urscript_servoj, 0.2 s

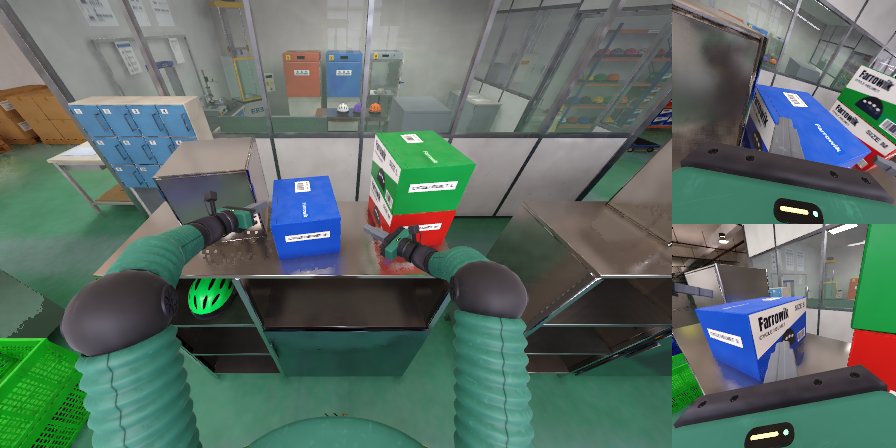R joints 5 44 -9 96 -63 -66 30, 712 -113 1402, 73 67 -13, 69 -71 15, 0. L joints 13 31 -9 92 -74 -44 68, 737 252 1490, 89 -37 -28, -34 -93 15, 0. Torso joints 951. Base. Head 0 41. Camera 120 0 1947, 75 0 -66, 0 -100 0
servoj([0.0862, 0.7658, -0.1518, 1.6744, -1.1029, -1.1441, 0.5229]) # right
rq_move(255) # right
servoj([0.2209, 0.5335, -0.1485, 1.6134, -1.2899, -0.7754, 1.1895]) # left
rq_move(255) # left
set_torso([0.951])
set_base([0.000, 0.000, 0.0000])
set_head([0.0015, 0.7195])

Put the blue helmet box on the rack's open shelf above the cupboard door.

servoj([0.0150, 0.7940, -0.1042, 1.5649, -1.0555, -0.9780, 0.7028]) # right
rq_move(254) # right
servoj([0.2373, 0.6495, -0.1346, 1.5109, -1.1898, -0.7983, 1.0897]) # left
set_base([0.000, 0.000, 0.0001])
